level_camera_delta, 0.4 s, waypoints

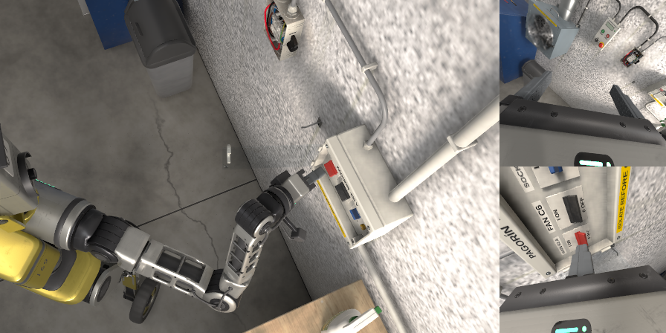R 212 1063 361, 72 36 59, -34 93 -16, 0. L -646 1033 622, 71 30 63, 70 -35 -62, 110. Camera 2374, 5 94 33, 100 -5 0

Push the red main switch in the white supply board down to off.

R441497473500500500576 L499500500500500500500
